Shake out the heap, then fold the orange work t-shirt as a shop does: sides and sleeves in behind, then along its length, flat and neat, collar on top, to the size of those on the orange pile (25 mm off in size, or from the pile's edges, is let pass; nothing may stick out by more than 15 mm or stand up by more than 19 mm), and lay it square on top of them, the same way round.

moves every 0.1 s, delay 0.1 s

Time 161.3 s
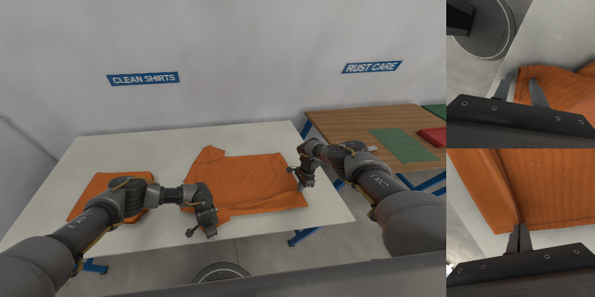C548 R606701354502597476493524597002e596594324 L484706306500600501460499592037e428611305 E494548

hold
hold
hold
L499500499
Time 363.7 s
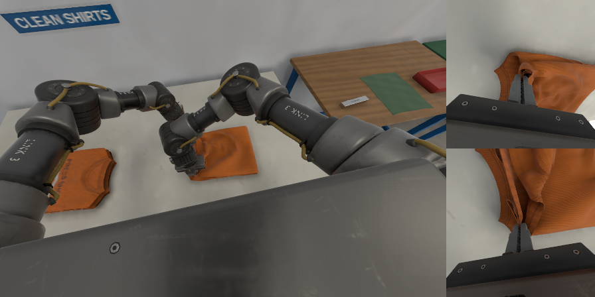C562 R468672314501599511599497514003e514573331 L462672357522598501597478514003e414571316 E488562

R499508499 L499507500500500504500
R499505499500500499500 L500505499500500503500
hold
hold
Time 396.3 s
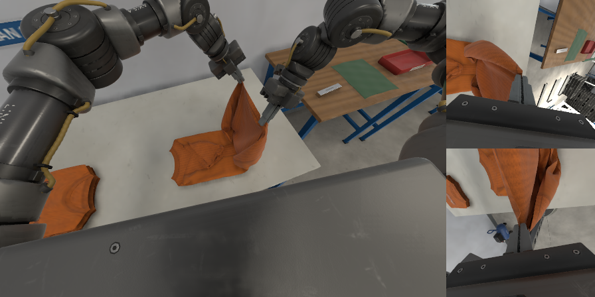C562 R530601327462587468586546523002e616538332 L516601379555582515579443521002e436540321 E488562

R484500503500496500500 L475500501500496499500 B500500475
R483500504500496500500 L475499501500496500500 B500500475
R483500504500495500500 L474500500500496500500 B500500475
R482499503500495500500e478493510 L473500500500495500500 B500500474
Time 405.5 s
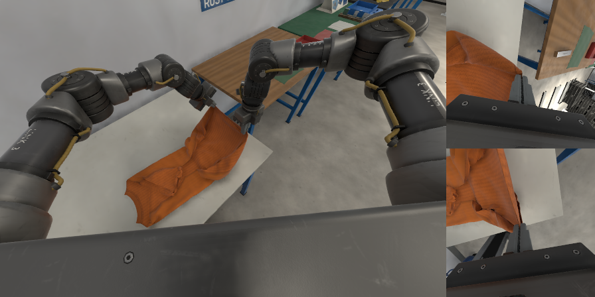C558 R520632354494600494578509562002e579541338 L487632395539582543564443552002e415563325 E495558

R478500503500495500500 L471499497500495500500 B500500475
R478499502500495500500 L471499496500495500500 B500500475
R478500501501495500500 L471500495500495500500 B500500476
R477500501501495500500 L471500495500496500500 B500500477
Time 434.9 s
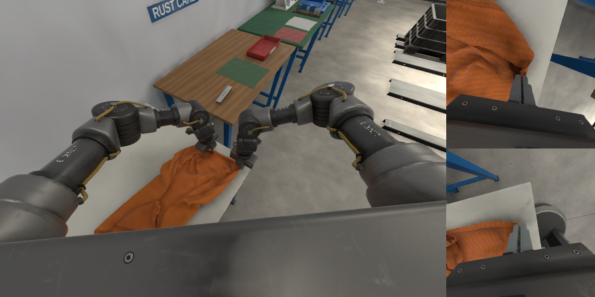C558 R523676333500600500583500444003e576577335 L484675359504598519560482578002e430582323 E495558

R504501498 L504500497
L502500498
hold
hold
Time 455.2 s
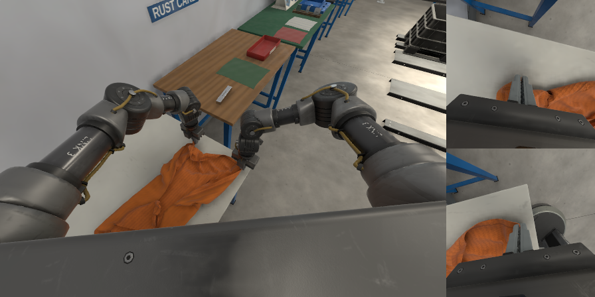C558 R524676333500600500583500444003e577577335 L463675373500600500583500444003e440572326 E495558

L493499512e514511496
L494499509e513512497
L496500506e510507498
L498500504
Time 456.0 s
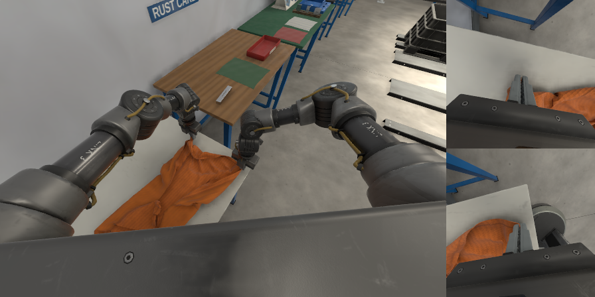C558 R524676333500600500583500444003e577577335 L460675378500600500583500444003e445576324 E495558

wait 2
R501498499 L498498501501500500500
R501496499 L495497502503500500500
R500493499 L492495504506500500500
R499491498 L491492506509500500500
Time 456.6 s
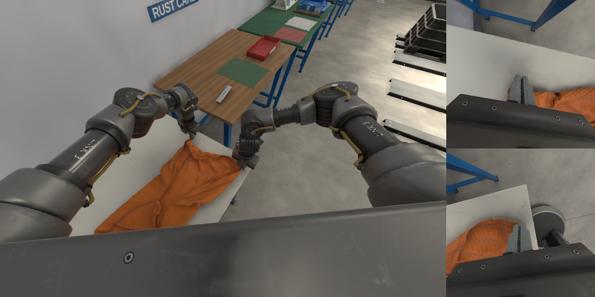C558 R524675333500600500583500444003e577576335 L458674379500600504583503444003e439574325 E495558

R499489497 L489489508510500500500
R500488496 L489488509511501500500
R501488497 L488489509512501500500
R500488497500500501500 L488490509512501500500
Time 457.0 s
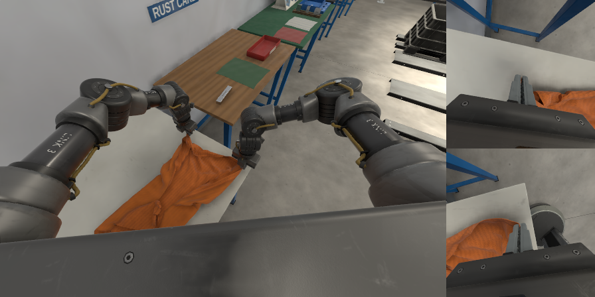C558 R525670331500600500583500444003e578573336 L454670382500598520582512444003e424568326 E495558

R499489497 L487490510512501500500
R499489496e500491502 L487490510512501501500
R500490496e498489503 L487490510512501501500
R500491496e498492502 L487491510511502501500
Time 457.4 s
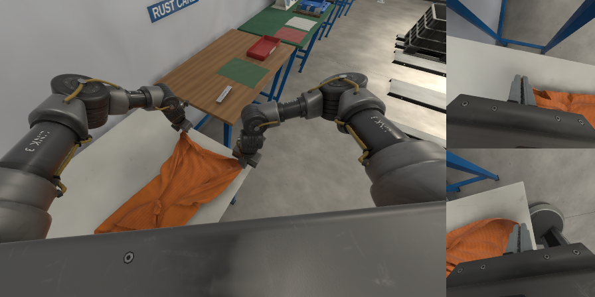C558 R524665330500600500583500444003e579570336 L448665387499593536581522446003e414565325 E495558

R499492497 L487492510510502501500
R499493497 L489493509509502501500
R500495498 L492495507507501501500
R500497498 L495497505505501501500
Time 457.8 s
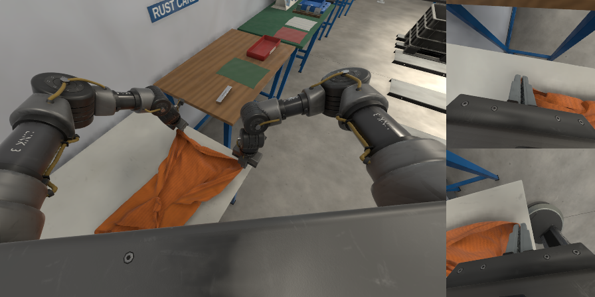C558 R524663329500600500583500444003e579568337 L444663390499588547580529447003e408564323 E495558

L497498503
R500499500
L500500500501500500500
hold
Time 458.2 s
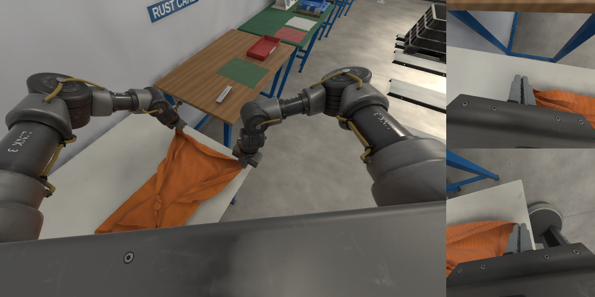C558 R524662329500600500583500444003e579568337 L443662391499587549579531447003e407564323 E495558

L500500499
hold
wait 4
R501500498 L498500501
R502500497 L496500501500500501500
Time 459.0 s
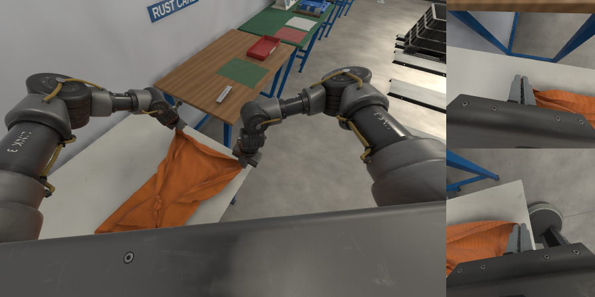C558 R524662329500600500583500444003e579568337 L443662391499587550579531448003e407564323 E495558

R503500496 L495500501
R502500496 L496499501501500501500
R502500496 L495499501501500501500
R503500496 L495500501501501501500
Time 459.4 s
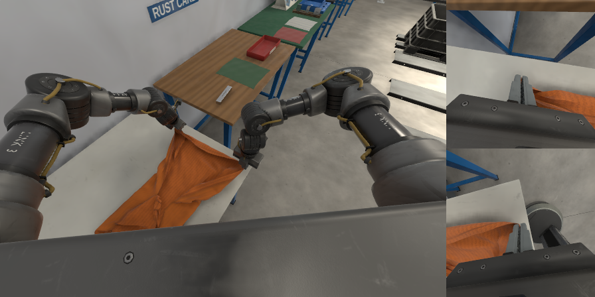C558 R525662327500600500583500444003e579568337 L441662391498587550579532448003e406564323 E495558

R503500496 L495500501
R503500496 L495500501501500501500
R503500497 L495499501
R503500496 L495499501501500502500
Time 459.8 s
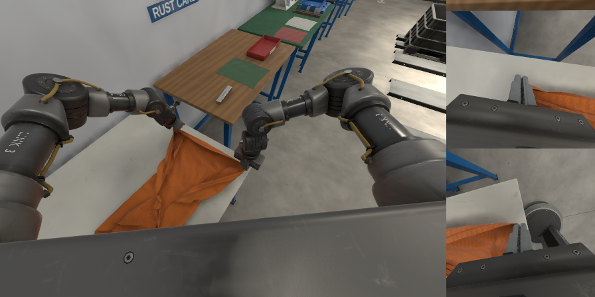C558 R526662326500600500583500444003e580568336 L439662392497586551578533448003e405564322 E495558

R502500496 L495499502
R502500496 L495500501
R503500496 L495500501
R503500496 L495500501501500501500
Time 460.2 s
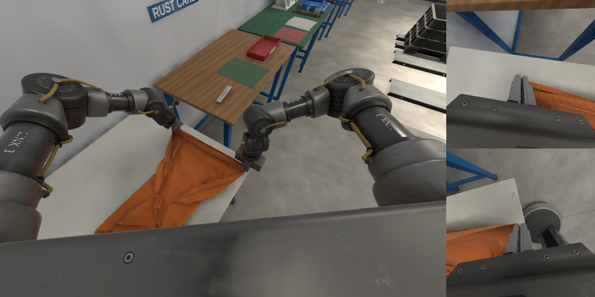C558 R527662324500600500583500444003e581569336 L437662392496586551578535448003e404563322 E495558

R503500496 L495500502
R503500496e496494501 L495500501501500502500
R503500496e496491502 L495499501
R502499497e496491502 L495499501
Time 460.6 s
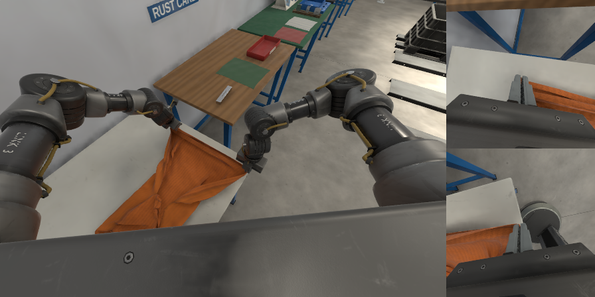C558 R528662323500600500583500444003e581567337 L435662393495585552577536448003e404563322 E495558

R503500496 L494500502501500501500
R503500496 L495500502
R502500497500500499500 L496500501
R500500500500500500500 L501500500
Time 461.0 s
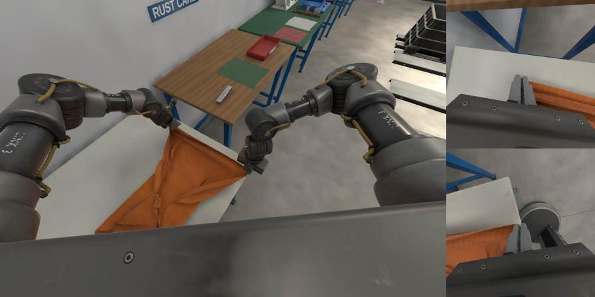C558 R529662321499600500583501444003e581566337 L434662393494585553577537448003e403563322 E495558

R499500501
hold
L500499500
hold
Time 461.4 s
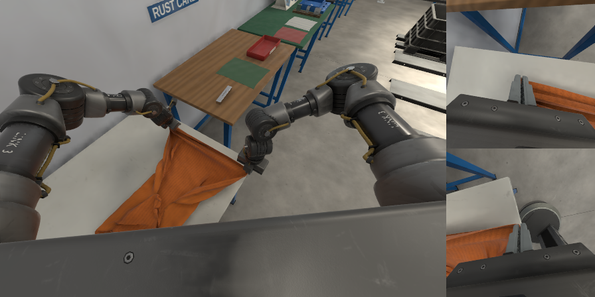C558 R529662322499600500583501444003e581566337 L434662393494585553577537448003e403563322 E495558

hold
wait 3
R501501500500500499500 L500502501499500500500
R501503501 L501504501
R502506502 L502506502498500500500
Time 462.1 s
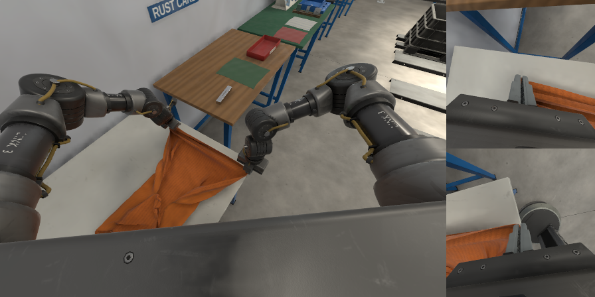C558 R529663322500600500583500444003e581566337 L434663393495586552577536448003e404564322 E495558

R502508503 L503508503498500500500
R503510504499500499500 L504510503497499500500
R503512505 L504512503497499500500
R502512505 L504512504497499500500
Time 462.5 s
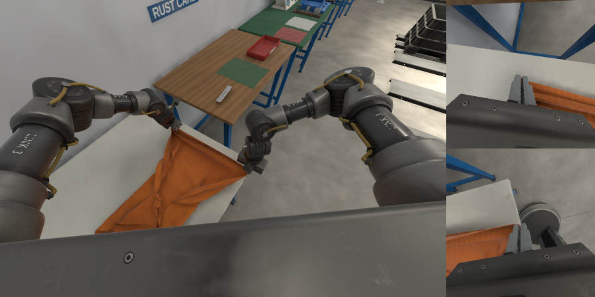C558 R529667324501600500583499444003e581569336 L436667394495588548578534447003e408567323 E495558

R502512504 L503512504497500500500
R502512504 L504512503497500499500
R502512504 L503512503497499499500
R502512505 L504512503
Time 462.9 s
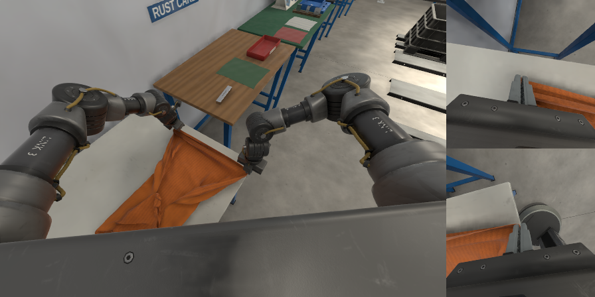C558 R530672326501600500583499444003e582572335 L437672396495590544579530446003e414572323 E495558

R501512504 L504511504498500500500
R501511504 L504510503498500500500
R501509503 L503509502
R501507502 L502507502499499500500
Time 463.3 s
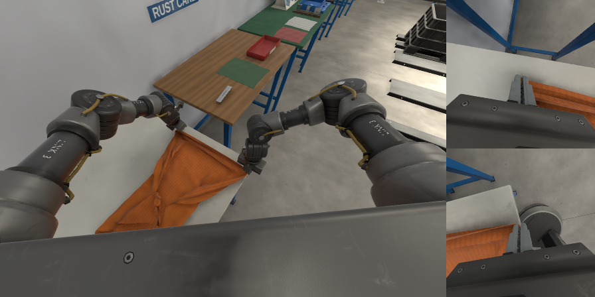C558 R531676327501600499583499444003e582575334 L439676397495591541579528446003e420576323 E495558

R500505502 L501505501
hold
L500501500
hold
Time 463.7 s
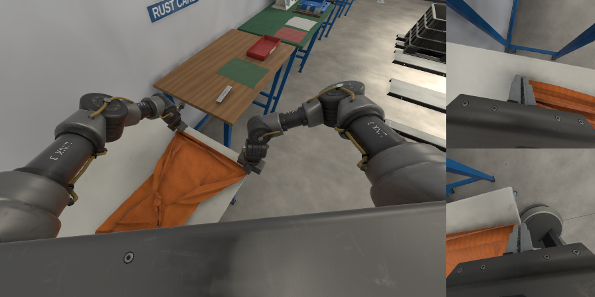C558 R531678328501600500583499444003e582576334 L439678397495591540580528446003e422577323 E495558

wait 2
R500498500 L501497500
R499495501 L503494499499500499500
R498491503 L505490498
R497488504 L507488497498501498500
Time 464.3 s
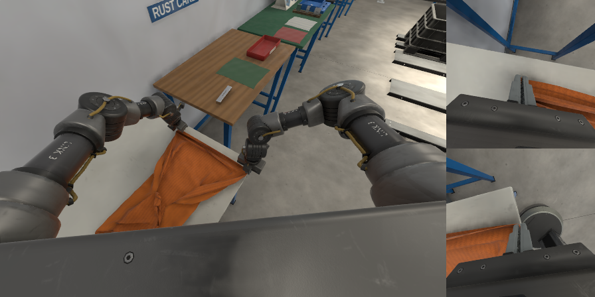C558 R530676328501600500583499444003e581575335 L440676397496592540580527446003e421576324 E495558

R496486505 L509485497498501497500
R495486506 L510484497498500497500
R495487507 L511485495498500497500
R494488507 L513486495498500497500
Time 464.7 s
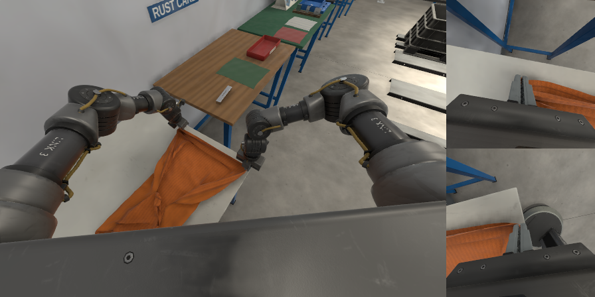C558 R529671330501600500583499444003e580571336 L443670396499593537580523445003e419571325 E495558

R494489509501500500500 L514487495498500498500
R493490509 L515488494498500499500
R493492510 L516488494498500499500
R492492511e493490503 L517489493497500499500
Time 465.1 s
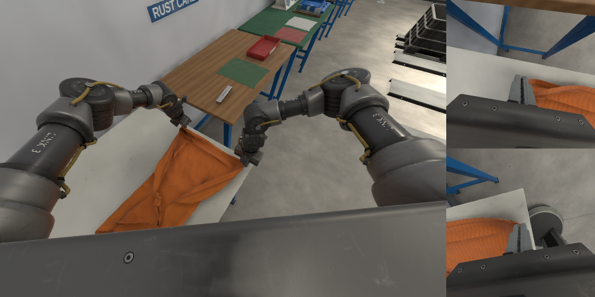C558 R526667334501600500583500444003e578568337 L449665394502594535581519445003e419567325 E495558

R492492511 L518490493497500499500
R492493511 L518491493498499499500
R492495510 L517493492498499498500
R492495511 L518495492498500498500
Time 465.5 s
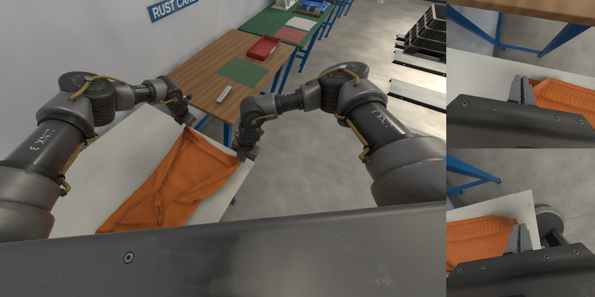C558 R523664338501600500583499444003e575565338 L456661391503595532582516445003e421564326 E495558

R492497510500500501500 L517497492498500499500
R492498510 L517500492498500500500
R493499509 L517502492
R493499510 L517504491498500501500
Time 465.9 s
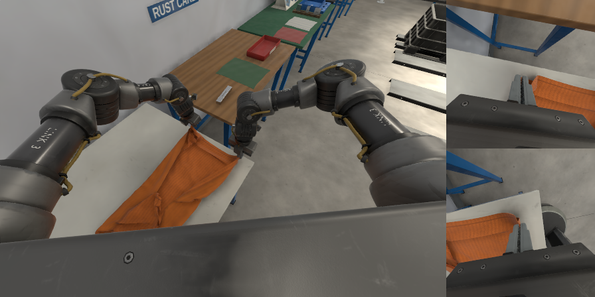C558 R520663343500600500583500444003e572564338 L463660388504595530582514444003e425564327 E495558

R493499509 L517505491
R493499509 L517507491
R494499508 L515508492499500500500
R495500506 L513507493
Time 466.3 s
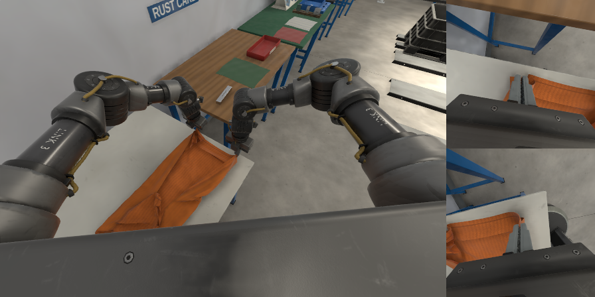C558 R517663347500600500583500444003e569564338 L470663384503596528582514444003e430566327 E495558

R496500505 L510506494
R497500503 L507505495
hold
L501501499
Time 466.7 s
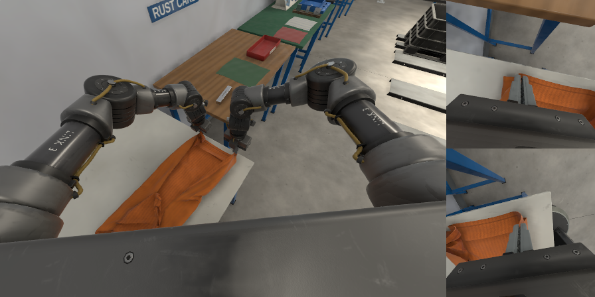C558 R515663348500600500583500444003e567564338 L474665382503596527582513444003e432568327 E495558

hold
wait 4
L502501500
L504502499499500500500
L506505497499500499500
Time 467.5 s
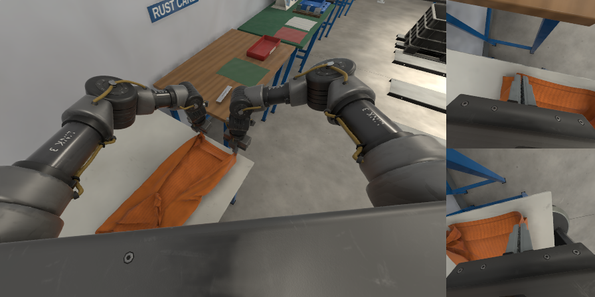C558 R515662348500600500583500444003e568564339 L475666382503596527582513444003e434568327 E495558

L508507495499499498500
L510509494498499498500
L511510494498500497500
L511510493498500497500
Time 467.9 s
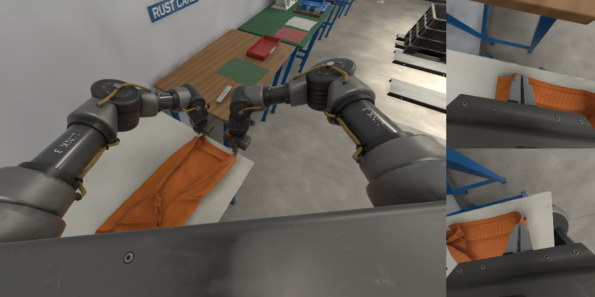C558 R515662348500600500583500444003e568564339 L478669380505597525583510444003e436571326 E495558

L510510493
L510511493499500498500
L510512493499500498500
L509510494499500498500
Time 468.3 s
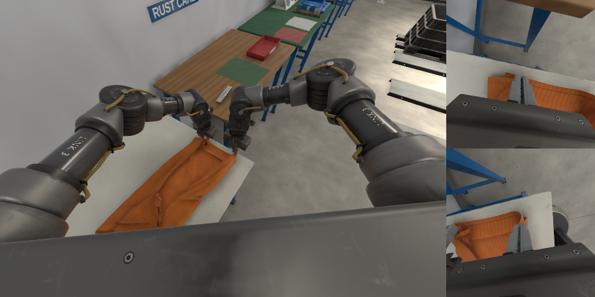C558 R515662348500600500583500444003e568564339 L482673377508597523583506444003e438575325 E495558

L508508495499500498500
L506506496
L504505497
hold
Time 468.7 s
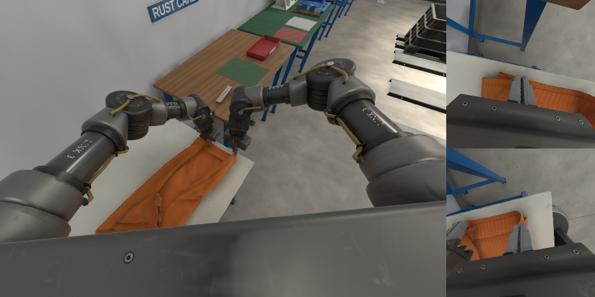C558 R515662348500600500583500444003e568564338 L485677375510597522583504444003e439577324 E495558

hold
hold
hold
L501500500499500499510
L501500500499500500509
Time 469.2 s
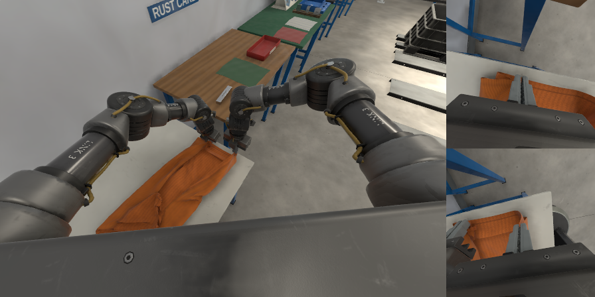C558 R515662348500600500583500444003e568564339 L485677375510597522583504444003e439577324 E495558

L501500500500500500500
L500500499500500500518
L500499500500500499500
L500499500500500499522
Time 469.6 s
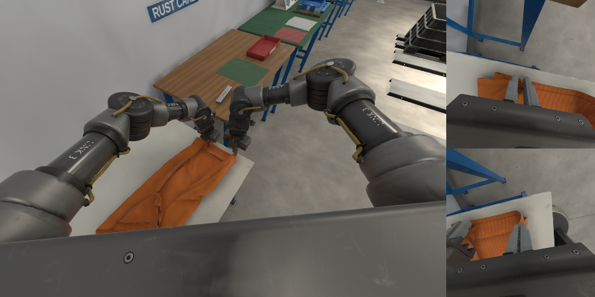C558 R515662348500600500583500444003e567564338 L485677375510597522583503444022e439577324 E495558

hold
hold
L500497500
L501494501
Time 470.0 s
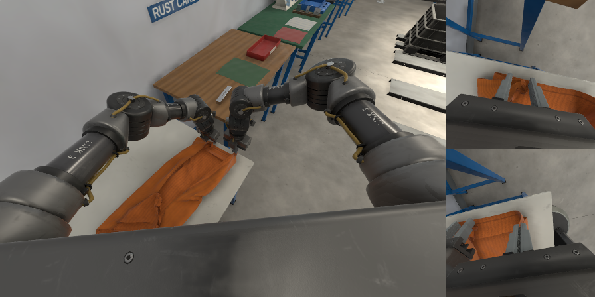C558 R515662348500600500583500444003e568564338 L486677375511597522583503444034e439577324 E495558

L501488503
L502483503500500500503
L501481504
L501482503
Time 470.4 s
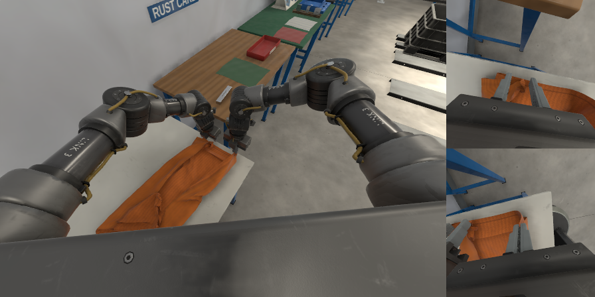C558 R515662348500600500583500444003e568564338 L486671376511597522583503444037e438573325 E495558

R500500501 L499485503499496499500
L498488502498491498500
R498500502 L496490502497487498500
R497501502 L495490503497485498500
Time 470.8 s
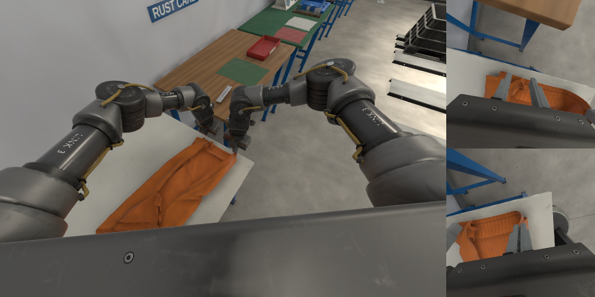C558 R515663349500600500583500444003e567564338 L485665377511597521589500454037e437570326 E495558

R497501503 L493490503497485498500
R497501504 L492491504497485497500
R495501505 L491492505496485497500
R495502506 L490493505496485497500
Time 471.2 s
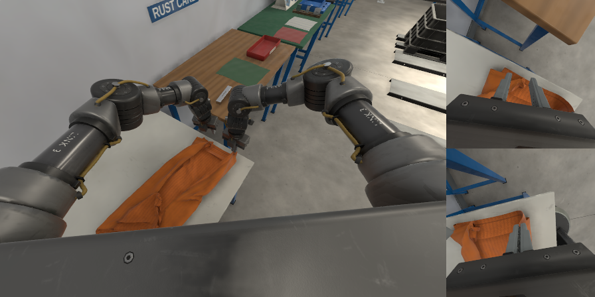C558 R513663351500600500583500444003e565564339 L482661379510598518596495474037e436569326 E495558

R495502506 L490493505497485498500
R495502506 L490494505497485498500
R494502505 L491495505497485498500
R495502505 L491497504497485497503
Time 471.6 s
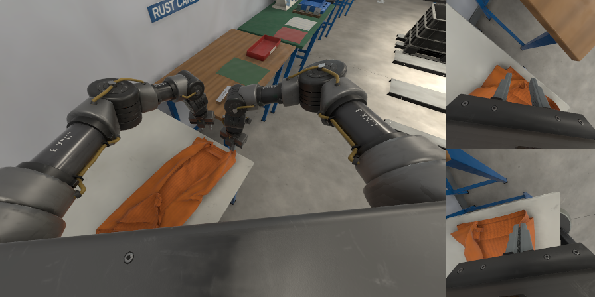C558 R511664353500600500583500444003e562565338 L478659381510598516599491496037e435569326 E495558

R495502505 L492498504497485497500
R495502505500500499500 L492499504497484498500
R495502504 L493499503497484499500
R496503504499500499500 L493500502497483499500
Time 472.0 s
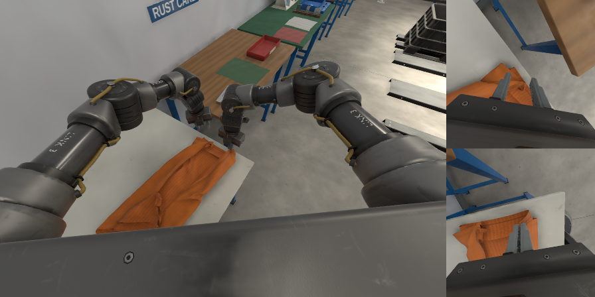C558 R509665355501600500583499444003e559566338 L475658383510599514598488518040e435570326 E495558

R496503503499500499500 L492500501497483499500
R496503503499500498500 L492501501498483499500
R496503503 L492501501498483499500
R496503504 L492501501497483499500
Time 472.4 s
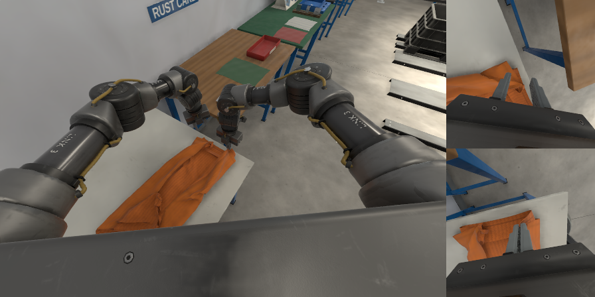C558 R508666356503600499583497444003e554567337 L472659383508599512590487542040e436571326 E495558

R496504504499500499500 L493501500497483499500
R496504504 L493502500498484499500
R495504503499500498500 L492502499498483499500
R495504503 L491503499497483499500
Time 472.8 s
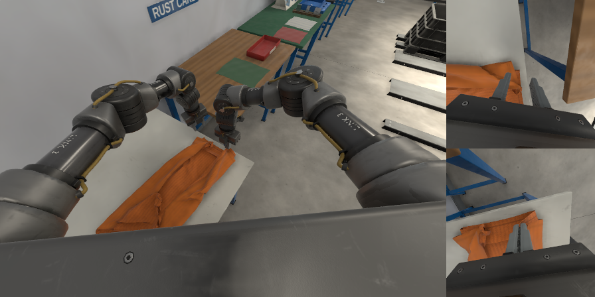C558 R506668358504600497583495444003e550568337 L468659383507599511577488563040e436572326 E495558

R496504503 L493503499498485499500
R497503503500500499500 L495503499498487499500
R498502502 L497502499498490499500
R498502501 L498502499499493500500
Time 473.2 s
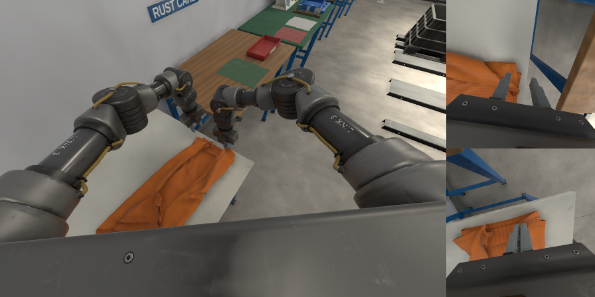C558 R504669359506600497583493444003e546569336 L466661383507599508563489577040e437573325 E495558

hold
L499500500500499500500
hold
R500500500499500500500
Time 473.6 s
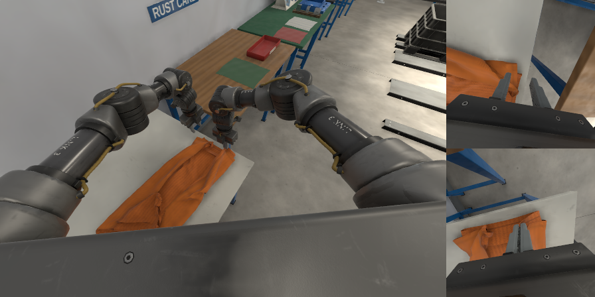C558 R504670359506600497583493444003e546569336 L466661383506599508561489579040e437573325 E495558

hold
hold
R500501500
R499502501500500499500
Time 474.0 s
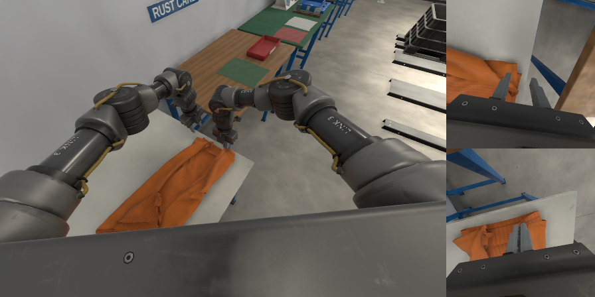C558 R504670359506600496583493444003e545570335 L466661383506599508561489578040e437573325 E495558

R497505501
R495506501499500499500
R494508502499500498500
R494509504499500498500
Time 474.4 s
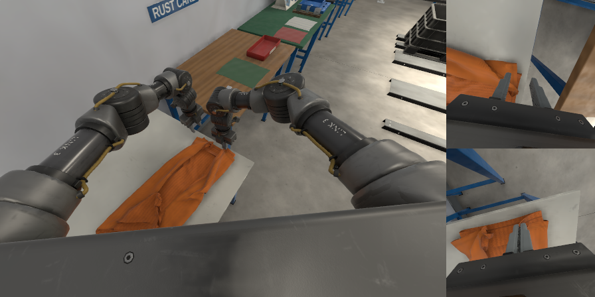C558 R503672360508600495583491444003e540572334 L466661383506599508561489578040e437573325 E495558

R493510503
R494509503
R494508503
R495507504
